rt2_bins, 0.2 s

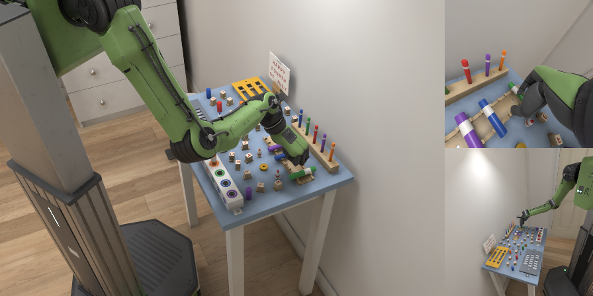R 380 -481 58, 20 5 -98, -10 -99 -7, 17, tips 15 24 124, 15 70 125, 6 43 74, -10 40 66. Base. Camera -436 -815 927, 58 44 -69, 57 -82 -4

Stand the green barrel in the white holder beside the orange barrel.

0 141 114 128 134 155 96 209 128 128 128 128 128 128 128 128 128 128 128 128 128 128 128
